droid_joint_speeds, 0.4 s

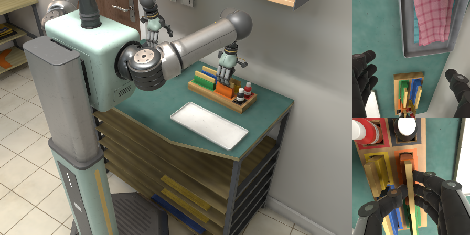R joints 105 24 -121 77 -72 23 -39, 600 -208 110, -10 -1 -100, -100 0 10, 3, tips 0 -12 144, 23 9 146, 0 8 146, -23 8 146. L joints 117 40 -116 108 -63 7 -21, 575 167 197, 24 -14 -96, 97 2 24, 110, tips 0 65 145, 23 -62 147, 0 -63 146, -23 -63 147. Torso joints 770. Base. Camera -571 -910 1016, 58 50 -64, 65 -76 -1

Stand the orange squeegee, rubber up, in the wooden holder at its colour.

[-0.04, 0.00, 0.00, 0.00, 0.03, -0.03, 0.01, 1.00, 0.000, 0.000, 0.000, 0.000, 0.000, 0.000, 0.000, 0.000, 0.000, 0.000, 0.000, 0.000, 0.00, 0.00, 0.00, 0.00, 0.00, 0.00, 0.00, 0.13, 0.000, 0.000, 0.000, 0.000, 0.000, 0.000, 0.000, 0.000, 0.000, 0.000, 0.000, 0.000, 0.000, 0.000, 0.000, 0.000]
